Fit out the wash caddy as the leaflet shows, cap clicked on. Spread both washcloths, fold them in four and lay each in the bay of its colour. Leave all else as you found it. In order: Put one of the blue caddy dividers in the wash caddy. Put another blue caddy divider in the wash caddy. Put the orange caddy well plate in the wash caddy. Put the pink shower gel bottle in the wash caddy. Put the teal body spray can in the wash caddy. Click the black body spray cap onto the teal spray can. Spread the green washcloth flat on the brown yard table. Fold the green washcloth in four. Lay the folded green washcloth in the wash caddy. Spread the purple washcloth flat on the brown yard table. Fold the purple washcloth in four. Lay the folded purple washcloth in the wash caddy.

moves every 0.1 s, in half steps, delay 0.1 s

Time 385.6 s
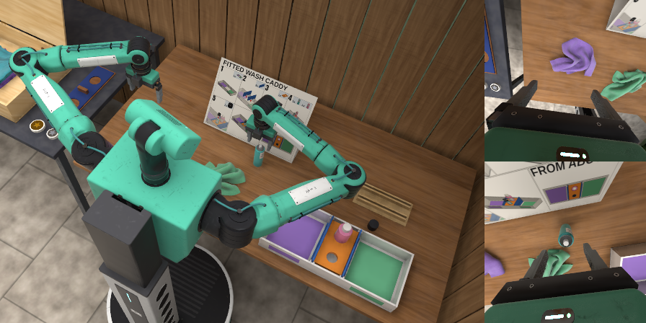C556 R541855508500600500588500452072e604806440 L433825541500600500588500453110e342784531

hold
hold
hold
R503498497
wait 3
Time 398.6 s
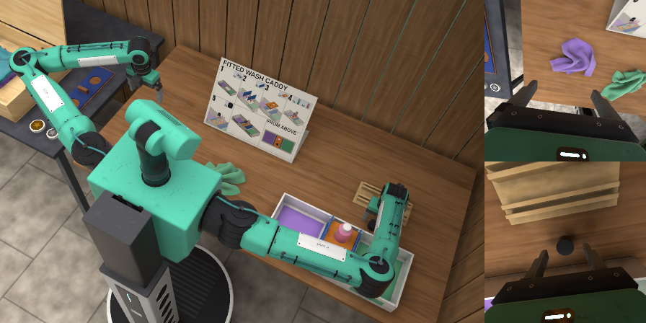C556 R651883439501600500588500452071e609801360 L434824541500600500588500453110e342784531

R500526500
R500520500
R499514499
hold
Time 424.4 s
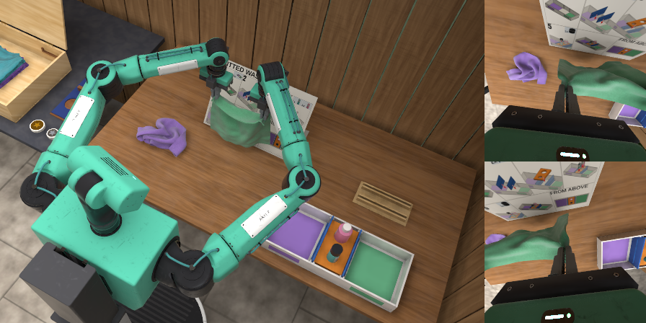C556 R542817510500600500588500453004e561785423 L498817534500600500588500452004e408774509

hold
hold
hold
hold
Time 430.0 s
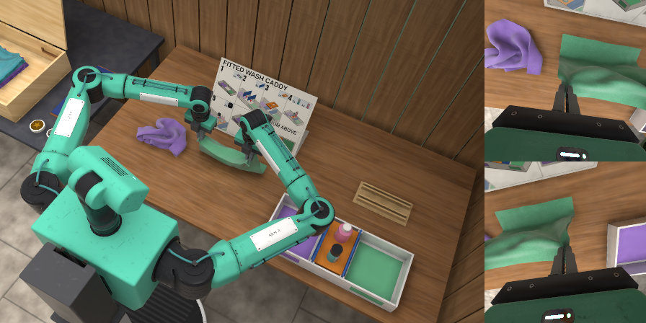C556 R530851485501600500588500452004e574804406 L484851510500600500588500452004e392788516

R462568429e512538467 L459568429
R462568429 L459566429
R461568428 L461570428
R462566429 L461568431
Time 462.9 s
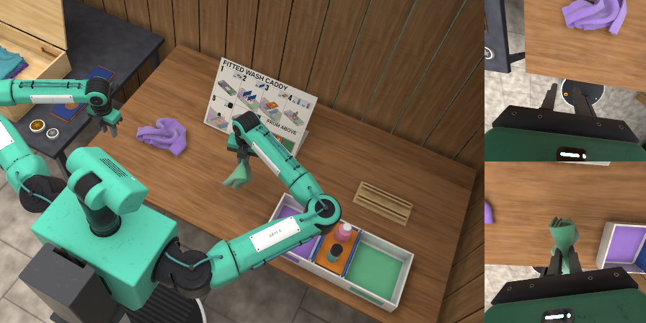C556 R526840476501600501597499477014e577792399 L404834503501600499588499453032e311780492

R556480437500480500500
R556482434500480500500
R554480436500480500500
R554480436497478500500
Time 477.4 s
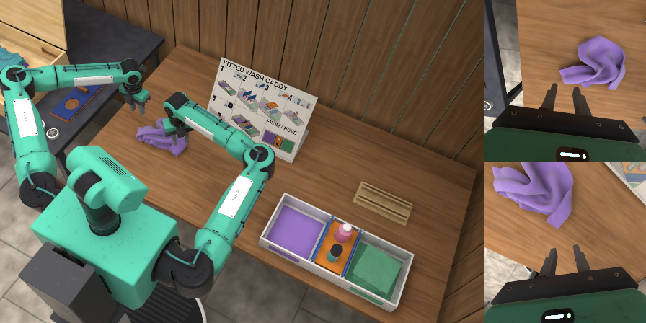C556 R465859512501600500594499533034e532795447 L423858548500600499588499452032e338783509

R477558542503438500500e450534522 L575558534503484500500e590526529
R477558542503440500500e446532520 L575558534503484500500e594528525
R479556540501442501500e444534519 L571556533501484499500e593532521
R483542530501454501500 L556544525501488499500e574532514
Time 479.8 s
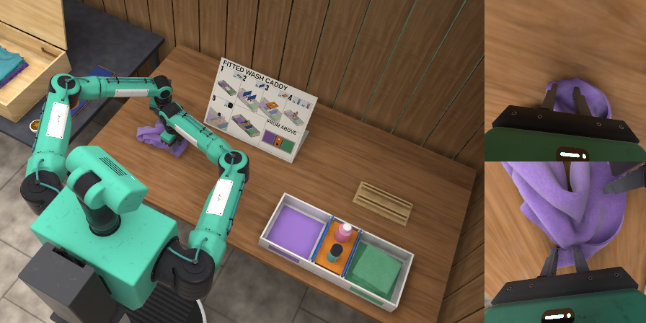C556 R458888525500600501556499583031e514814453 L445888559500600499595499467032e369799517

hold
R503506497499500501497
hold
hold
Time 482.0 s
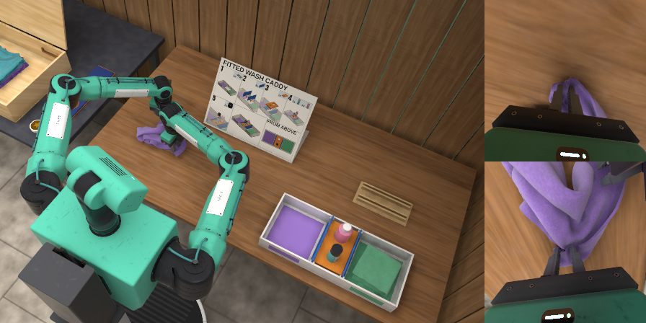C556 R459888525500600501556499583022e514814453 L445889559501600499595499468012e369800517

hold
L500504497500500500496
L500504497500500500509
R501498499500500500500 L501498499
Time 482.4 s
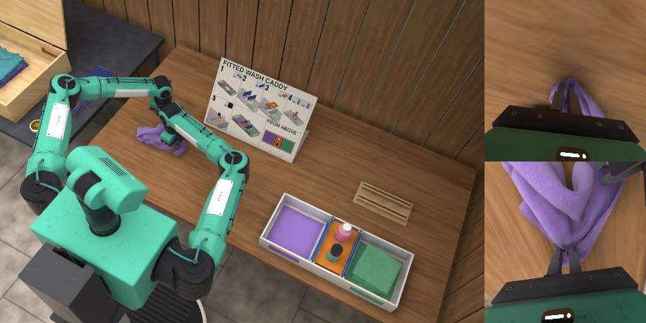C556 R459888525500600501556499583014e514814453 L445889559501600499595499468009e369800517

R501498499500500500497
hold
L500500497
hold
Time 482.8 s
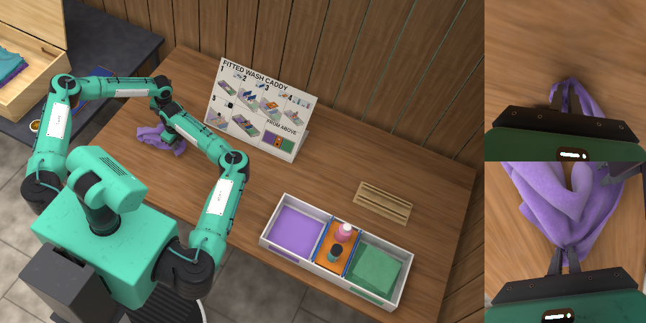C556 R459888526501600501556499583012e514813453 L446889559501600499595499468011e369800517

R500502497500500500494 L500500497500500500494
R504492490500494500494 L501490490500500500494
R511480480500486500500 L502478477500502500494
R520458464500472500500 L504458457
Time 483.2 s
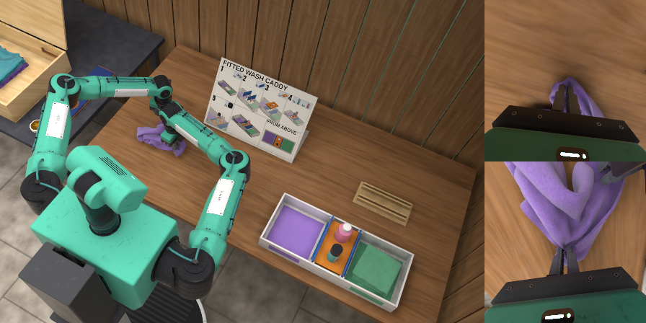C556 R459887525501600501554499584007e515813453 L446888558501600499595499467005e369799517

R528438449500458500500 L505436439501504501500
R533424441499452501500 L507420430501504501500e477452495
R533422438499450501500e563454477 L507420428500504500490
R533422441497448500500e557452474 L507422428499506501500
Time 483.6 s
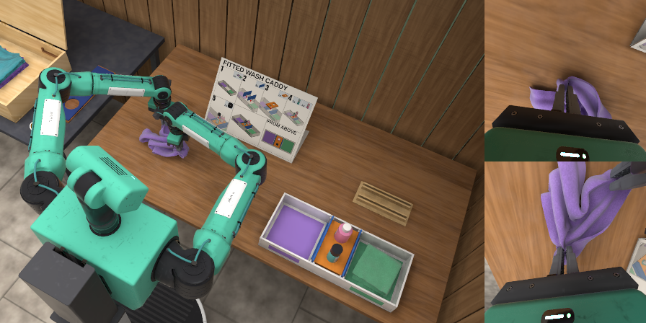C556 R465874515500600501527499596006e527807449 L447875546501600500594499465005e363792517

R533422441499448499500e557454471 L507420428499506501500e484460493
R535422436497448500500e557458468 L507420425500506500500e493484496
R537422434497446500500e557460463 L508422420e493472493
R539418432497448500500e557458460 L510418419500504500500e500452492
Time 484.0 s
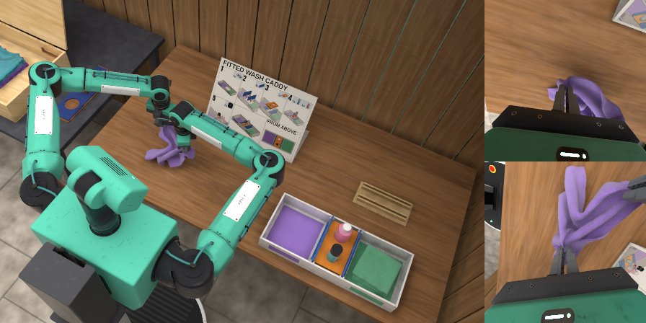C556 R472858502500600501490499599006e540797442 L448859531501600500592500461004e359784515

R537424428499450501500e554464457 L511422415499506501500e505454491
R538426424500452500500 L514426412499506501500e510462493
R538432421499456499500 L515432410499504501500e514464494
R540436419497458500490 L515436407500504500500e520462494
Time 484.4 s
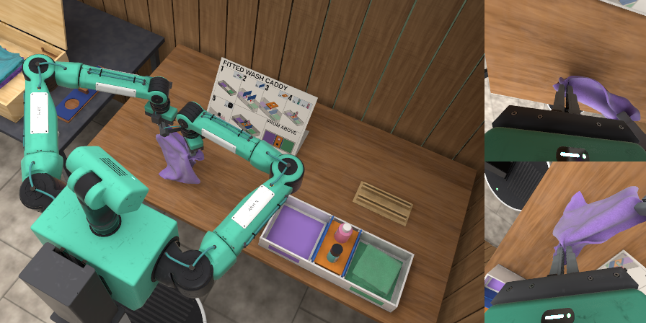C556 R479843487500600501456499590006e552788433 L451843514500600500591500458004e358774513

R539438417497460500500 L515440405500504500500
R539444414499464501500 L518444405499504501500
R539446411500466500500 L519448403499504501500
R538450412499466499500 L519450403
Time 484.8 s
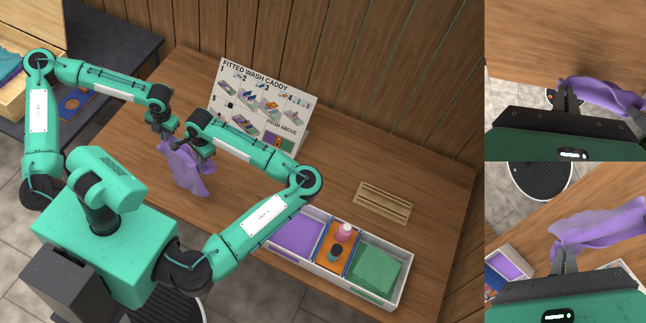C556 R487831470499600501433499574005e563783420 L454831494500600500590500456004e362766512

R537452414499468499500 L518452405500504500500e545458487
R537452417497470500500 L518454407
R535454418497470500500 L518454410499504501500
R531462431499474499500e529488440 L514462423
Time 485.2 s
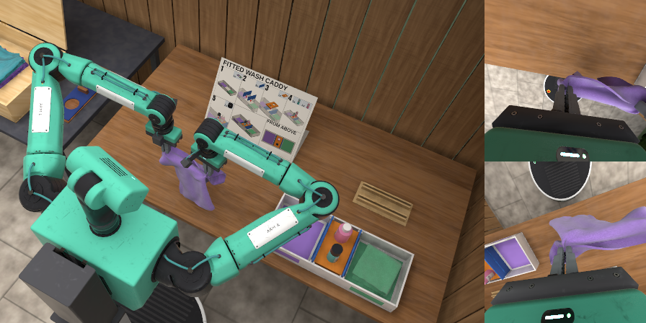C556 R495821453500600500418499557005e572780406 L458821475500600501589500454004e371757509

R521472451499482499500 L509474446
R509484473499490499500 L503486473
R501494490 L498494493500500500500
hold
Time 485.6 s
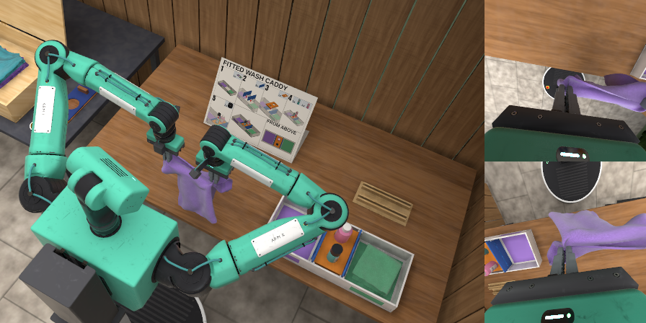C556 R499817444500600500412500547005e576778397 L460816465500600500588500453004e378752507

hold
hold
hold
hold
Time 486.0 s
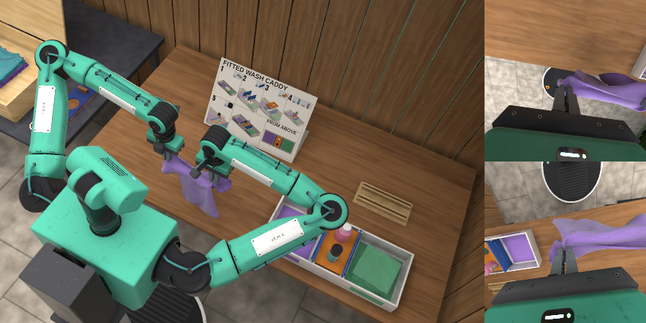C556 R499817444500600500412500547005e576778396 L460816465500600500588500453004e378752506

hold
hold
hold
hold
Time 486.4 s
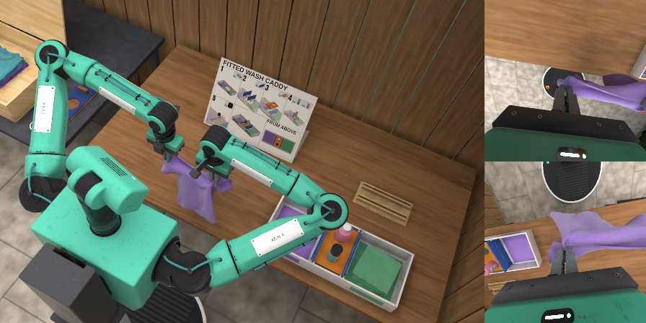C556 R499817444500600500412500547005e576778396 L460816465500600500588500453004e378752506

hold
hold
hold
hold
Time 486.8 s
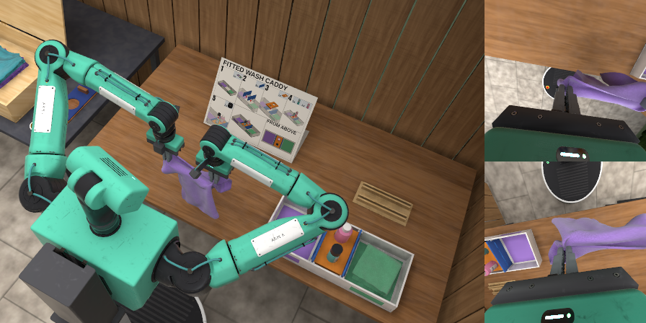C556 R499817444500600500412500547005e576778396 L460816465500600500588500453004e378752506

hold
hold
hold
hold
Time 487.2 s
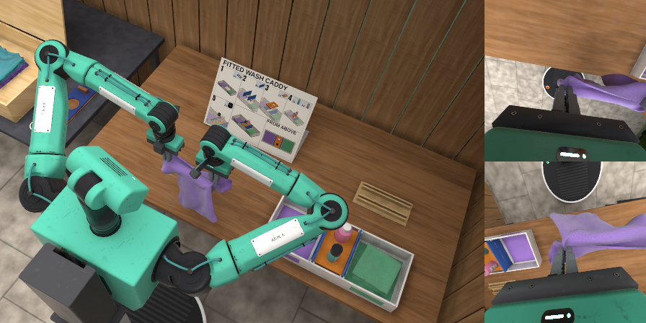C556 R499817444500600500412500547005e576778396 L460816465500600500588500453004e378752506

hold
R503514506 L502514507503500500500
R506532514 L506532514504500498500
R512558528 L514558526506500497500
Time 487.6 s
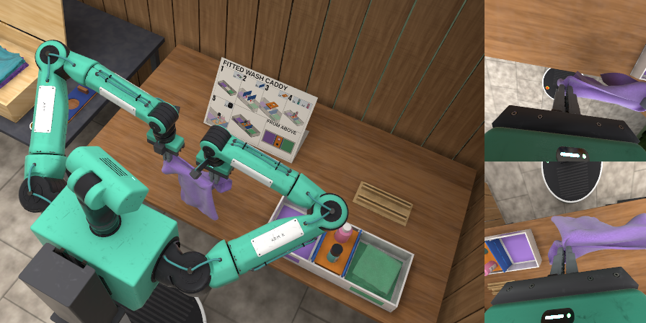C556 R499818445500600500412500547005e576778396 L461818465501600501588500453004e378752507

R518578539500500500500 L518578539508500497500e516534515
R524586550 L526586551511500494500e519536515
R529582560 L532582560515500492500
R532574565e496538516 L534572567518500489500
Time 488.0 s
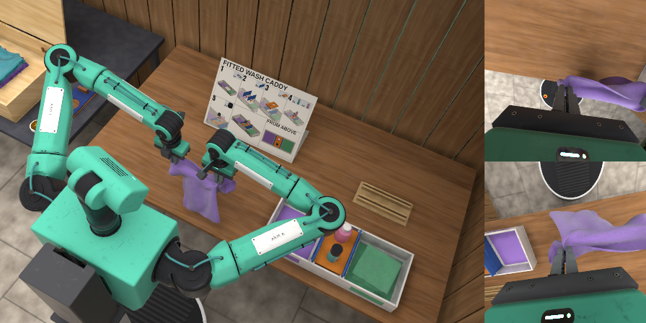C556 R504834453499600500412500547005e577787398 L466834474504600507588500453004e381758509

R536568569e492536520 L535568571521502489500
R537564572e491532522 L535564574521502489500
R538564571 L537564572519500491500
R536564569 L535564571518500489500
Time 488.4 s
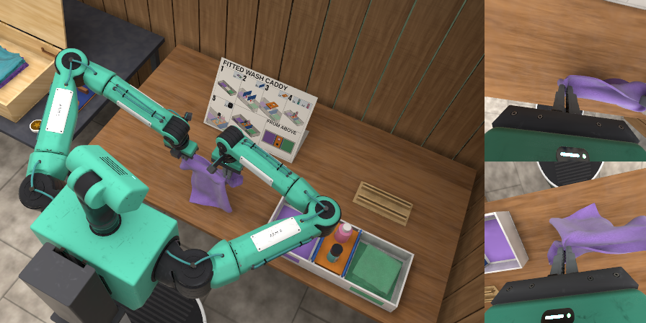C556 R512848468499600499412500547005e576795401 L474848488510597520588500453004e386764512

R536560569 L537560572519500488500e523536508
R535564571 L535564574521500489500e523536508
R536562569 L534562572519500491500e527542506
R538564571 L534564572519500491500e527546506
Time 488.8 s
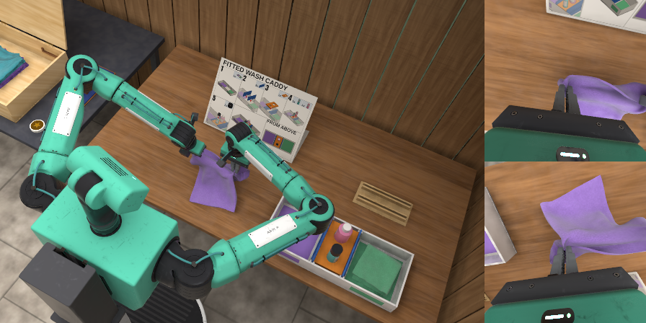C556 R519861482499600499412500547005e573801406 L482861503517593532588500453004e390772513

R538562571 L535562574519500488500e526546505
R535562571 L535560571519500488500
R535564568 L534560570519502491500
R530560558 L529556560517500491500
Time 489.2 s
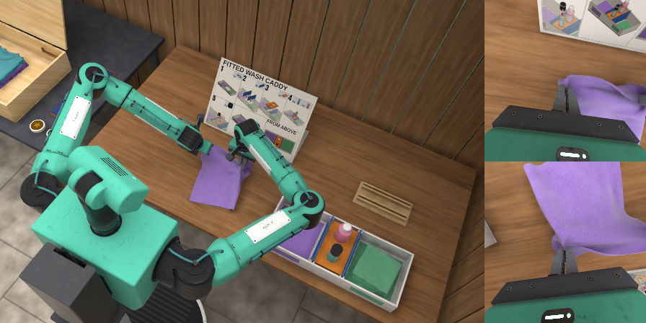C556 R527874497499600499412500547005e568807414 L489874517524587544588500453004e396782514

R524556544 L522554547514500494500e525546499
R512550522 L509546525510500495500e521536498
R502548504 L500540506
R498538496 L493532496
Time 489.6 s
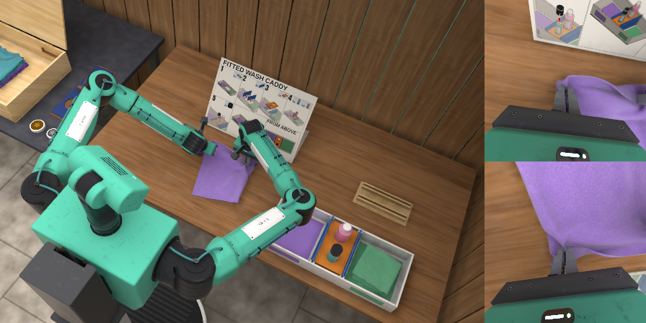C556 R531886505499600499412500547005e564813419 L494884525527582550588500453004e400790514

R497524494501500499510 L494520497500500500510
R500514494500500500503 L494510500500500500503
R501512496500500500507e497502503 L496504502
R505510494 L492502503501500501507
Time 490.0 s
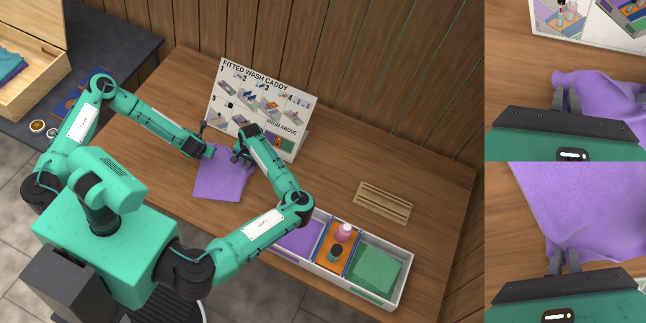C556 R531889504499600500412499547014e563816419 L493888525527582551588499453005e400794514

R510510493499500499514 L490502505501500501523
R511510491 L489502506
R510508493499500499505 L490502505499500501507
R510508493 L492502503
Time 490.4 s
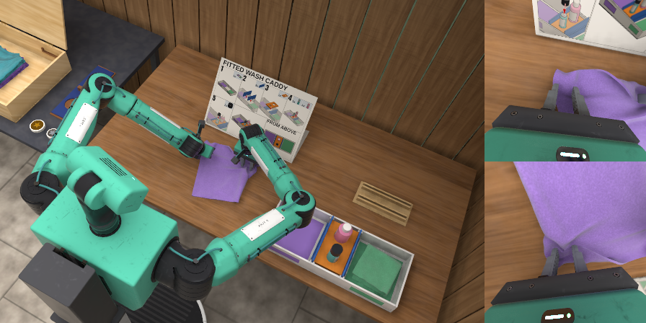C556 R532889503500600500412500547031e564815418 L491888526527582551588500453032e399794515

L493502502500500500500
R504508496
hold
hold
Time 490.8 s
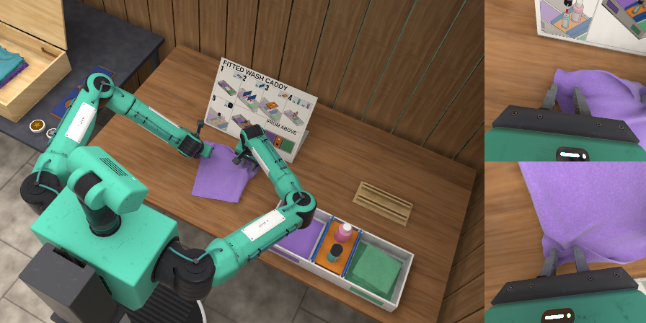C556 R533889503500600500412500547031e564815418 L490888526527582551588500453032e398794515

R503498497 L499492499
R501486496 L499480499
R500478497500502500500 L500472500500502500500
R499472499500504500500 L499470499499504501500e494480500
R499472499500510500500 L499476499496510502500e492478500
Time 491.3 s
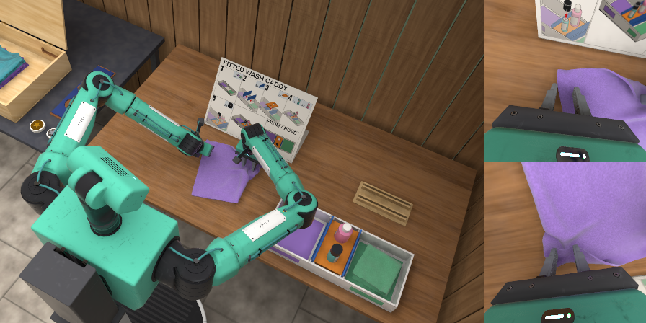C556 R534887503500600500412500548032e565814417 L490885526527582551588500453032e397792515

R500478497500518500503 L501482499493518502503e489478500
R501486499499526499500 L501488499492526503500
R503488500500532497500 L501490501489532506500
R503490503498540496500 L500494500486542509500
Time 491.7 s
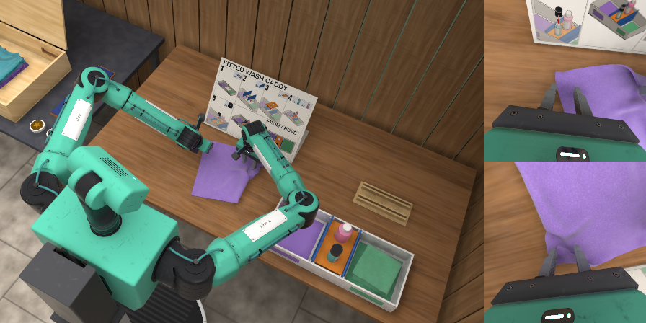C556 R534882503500600500419500558035e565812417 L491881526532584544582499442035e394787515

R504490501497548497504e492496512 L501492501485550510504
R506492500497556497500e492496512 L501494501482556513500
R506494500497560497500e492496512 L500496503482560516500
R506496500497562497500 L500496503485562519500
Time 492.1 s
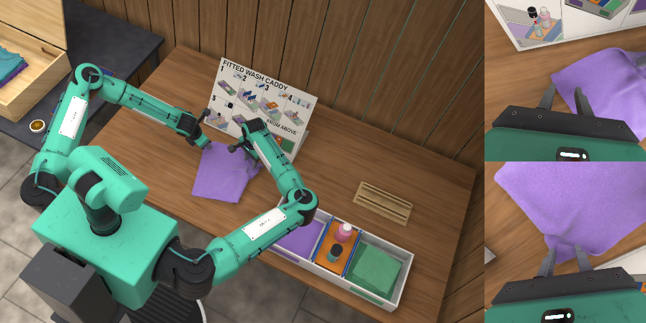C556 R535881503502600498443503582039e565811418 L491880527535591522558498418039e391783515

R506496500496562499503 L497498500487562520504
R504498498496556499500 L497498500491558519500
R503498500497548500500 L496498502492552517500
R503498500497546500500 L494498503495548517500
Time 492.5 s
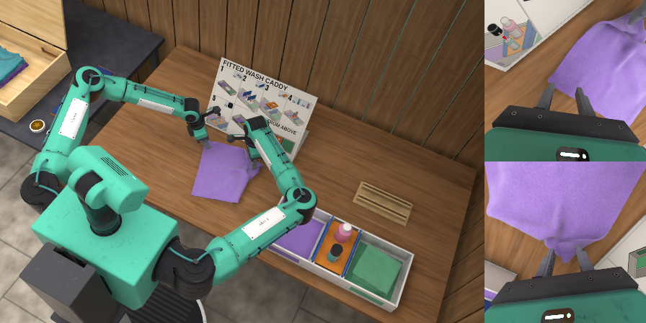C556 R537880503501600494483506598042e564812419 L491880528527596500519494402043e391789516

R504498498497544500504 L494498503498544517503e538518494
R504498498497544500500 L495498506501544517500
R503498500497544500500 L495498506501544517500
R503498500497542500500 L493500507501542517500
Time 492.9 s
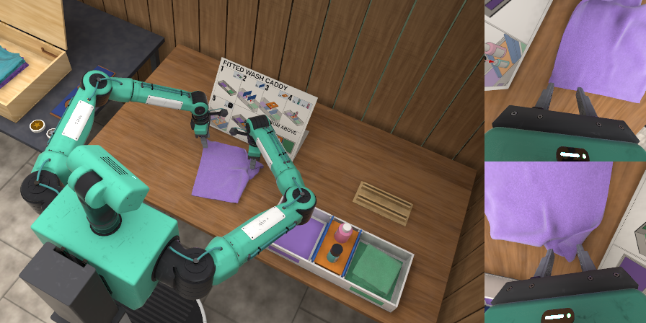C556 R537880504498600492516508598046e563812419 L490880529513599490486492401046e397792515

R503498500497542500500 L495496509503542517500e548502487
R501498499497534500500e496502504 L496496507503534514500
R501498499500524500503 L496496504503524508503
R500496500500512500500 L496498502502512504500
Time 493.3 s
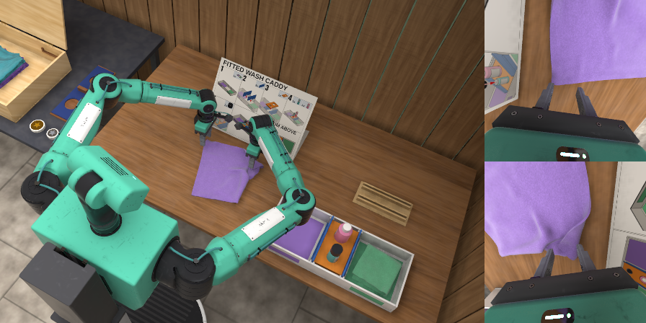C556 R538881504495599491543510589046e563814420 L489880530498599490459490409046e405793513

hold
hold
hold
hold
hold
